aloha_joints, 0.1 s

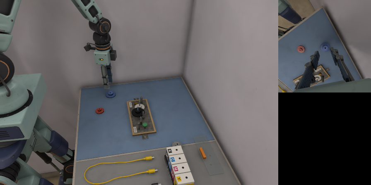R joints -41 30 -3 122 3 27 50, 348 249 908, 1 0 -100, 25 97 1, 44. Torso joints 412. Camera 411 -572 1515, 8 76 -64, 99 -12 -2
[-0.710, 0.523, -0.054, 2.136, 0.058, 0.477, 0.864, 0.32, 0.412]

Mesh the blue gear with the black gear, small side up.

[-0.708, 0.527, -0.043, 2.132, 0.051, 0.482, 0.844, 0.32, 0.412]
